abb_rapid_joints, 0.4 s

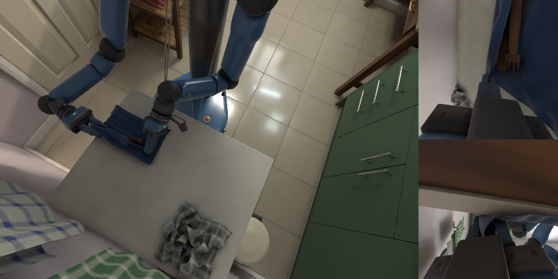R joints 15 21 69 88 -105 69, 543 -120 807, 0 100 -2, -94 -1 -34, 29. L joints -27 -3 128 -21 -76 -68, 523 81 825, 79 -1 -62, -62 0 -79, 3. Torso joints 515. Base. Camera 606 305 1521, -30 -6 -95, -44 89 8
T_ROB_R: MoveAbsJ [15.3,20.7,68.7,88.5,-105.4,68.9], vmax, fine, tool0;
T_ROB_R: g_MoveTo 28.7;
T_ROB_L: MoveAbsJ [-26.6,-3.3,127.6,-20.9,-76.4,-67.8], vmax, fine, tool0;
T_ROB_L: g_MoveTo 2.9;
Set_torso [515.0];
Set_base [0.0,0.0,0.0];

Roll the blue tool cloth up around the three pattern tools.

T_ROB_R: MoveAbsJ [15.5,19.6,72.0,88.1,-105.4,59.0], vmax, fine, tool0;
T_ROB_R: g_MoveTo 23.6;
T_ROB_L: MoveAbsJ [-27.4,-4.4,129.3,-21.5,-77.1,-67.4], vmax, fine, tool0;
T_ROB_L: g_MoveTo 0.0;
Set_base [0.0,-0.2,0.0];
